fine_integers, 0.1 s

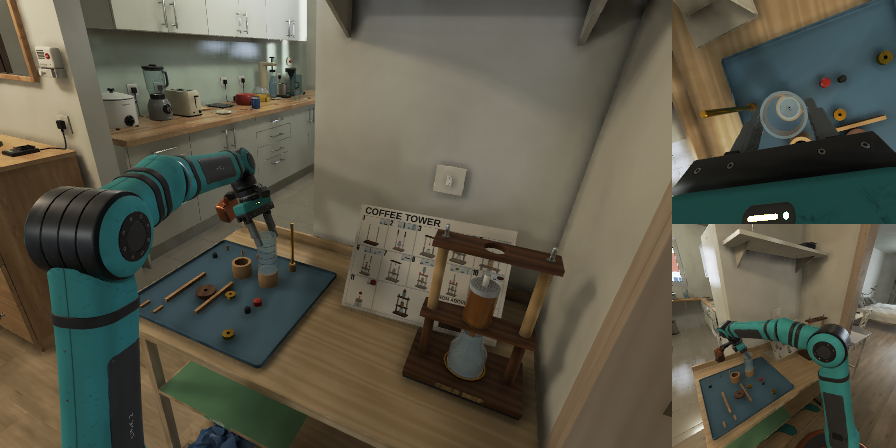R 710 -142 164, -21 -37 -91, -87 49 0, 57. Base. Camera -217 -338 676, 90 -1 -44, 1 -100 4
70965,-14191,16384,13837,-23746,3070,5728,0,0,0

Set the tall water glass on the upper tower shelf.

70936,-14166,19654,13842,-23758,3087,4736,-3,12,0
